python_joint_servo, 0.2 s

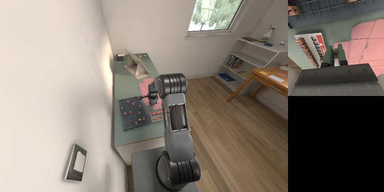R joints 3 40 99 0 41 -99, 538 -25 82, 1 0 -100, 99 11 1, 14. Torso joints 517. Base. Head -11 46. Camera 19 150 746, 68 -14 -72, -20 -98 0
arm.servo_j([0.054, 0.690, 1.731, 0.004, 0.710, -1.736])
arm.gripper.move(0.014)
torso.move(0.517)
base.move(0.000, 0.000, 0.000)
head.move(-0.201, 0.800)

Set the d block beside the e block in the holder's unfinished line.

arm.servo_j([0.142, 0.621, 1.887, -0.001, 0.632, -1.765])
arm.gripper.move(0.008)
head.move(-0.202, 0.798)
